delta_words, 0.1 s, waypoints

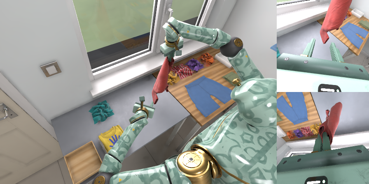R 211 544 668, 19 97 17, -86 25 -44, 3. L 90 738 495, 28 47 84, 95 1 -32, 46. Base. Camera 1049, 4 79 61, 100 -5 0

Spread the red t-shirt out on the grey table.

R right 5 tipaway 2 ccw 1 tipright 3 close 2 L right 0 tipaway 0 B500500500
